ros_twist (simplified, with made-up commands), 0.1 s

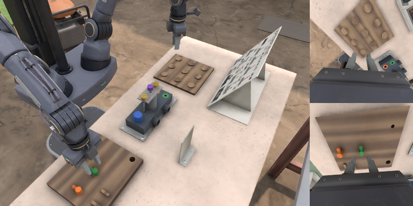R 517 -355 85, 17 0 -99, 0 100 0, 34. L 459 286 176, 0 0 -100, 72 -70 0, 31. Base. Camera 890 -570 806, -36 57 -73, 84 54 1

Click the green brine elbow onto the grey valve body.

right_twist: {linear: {x: -0.005, y: 0.004, z: -0.029}, angular: {x: 0.00, y: 0.00, z: 0.05}}
right_gripper: {position: 0.034}
left_twist: {linear: {x: 0.000, y: 0.000, z: 0.000}, angular: {x: 0.00, y: 0.00, z: 0.00}}
left_gripper: {position: 0.031}
cmd_vel: {linear: {x: 0.000, y: 0.000}, angular: {z: 0.00}}
